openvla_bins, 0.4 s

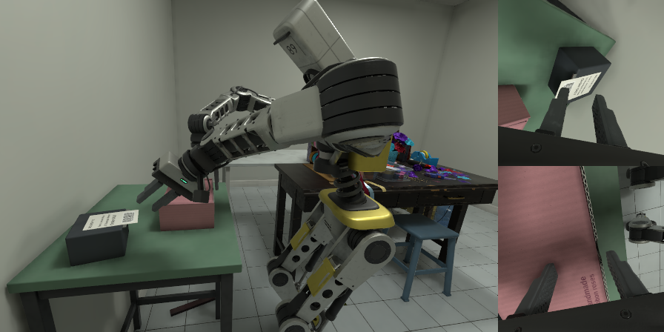R -145 70 756, 3 96 27, 99 -7 15, 62. L -227 81 518, -78 60 19, -57 -56 -60, 31. Base. Camera 1169, 4 -96 -26

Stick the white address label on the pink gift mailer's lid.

103 86 134 127 126 133 36 110 132 126 109 150 132 71 128 128 128
